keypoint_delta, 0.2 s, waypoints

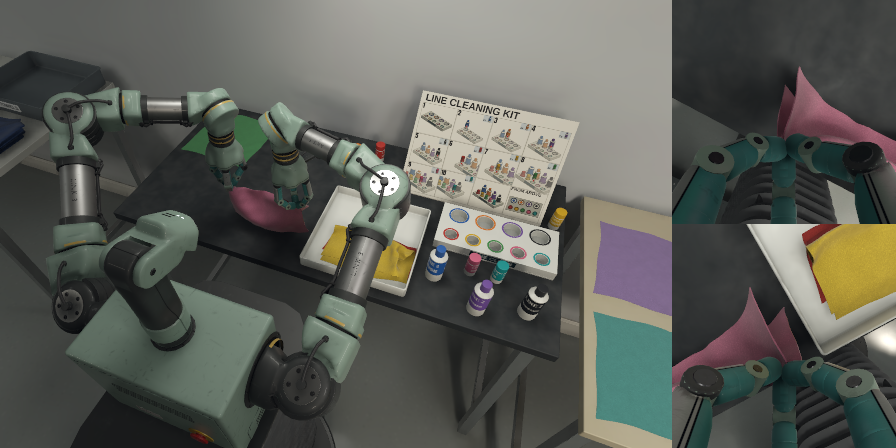R -100 792 741, 7 100 -3, 15 -4 -99, 0, tips 0 -11 145, 5 4 143, -6 4 143. L -278 793 811, -7 100 3, 77 3 64, 0, tips 0 10 145, 5 -3 144, -6 -4 143. Base. Camera 946, 0 76 65, 100 0 0

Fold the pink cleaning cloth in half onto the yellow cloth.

R504499454500500495499501504t500511494i489492492m510494493 L504499454500501499500501499t500490494i487508491m512507492 B500500500
